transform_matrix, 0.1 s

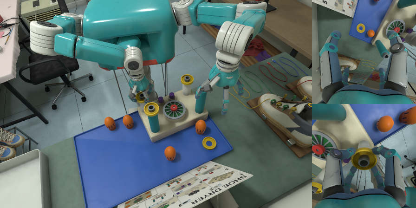R 358 21 968, 0 0 -100, -88 -47 0, 55, tips 0 -34 123, 34 0 123, 0 35 123, -34 0 123. L 525 296 1126, 0 0 -100, -6 -100 0, 126, tips 0 70 123, 70 0 123, 0 -70 123, -70 0 123. Base. Camera 917 101 1631, -61 -2 -80, 8 99 -9
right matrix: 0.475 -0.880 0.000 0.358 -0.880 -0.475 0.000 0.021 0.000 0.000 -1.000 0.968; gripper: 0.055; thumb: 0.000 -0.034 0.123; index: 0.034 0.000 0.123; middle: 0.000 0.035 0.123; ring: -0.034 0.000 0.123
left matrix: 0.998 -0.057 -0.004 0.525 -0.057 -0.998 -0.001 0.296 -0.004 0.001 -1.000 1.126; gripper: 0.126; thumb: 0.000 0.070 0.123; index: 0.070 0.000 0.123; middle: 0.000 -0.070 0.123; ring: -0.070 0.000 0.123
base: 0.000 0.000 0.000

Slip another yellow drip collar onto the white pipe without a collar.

right matrix: 0.474 -0.880 0.000 0.358 -0.880 -0.474 0.000 0.021 0.000 0.000 -1.000 0.968; gripper: 0.057; thumb: 0.000 -0.035 0.123; index: 0.036 0.000 0.123; middle: 0.000 0.036 0.123; ring: -0.036 0.000 0.123
left matrix: 0.981 -0.196 -0.005 0.535 -0.196 -0.981 -0.001 0.297 -0.005 0.002 -1.000 1.079; gripper: 0.105; thumb: 0.000 0.059 0.123; index: 0.058 0.000 0.123; middle: 0.000 -0.058 0.123; ring: -0.058 0.000 0.123
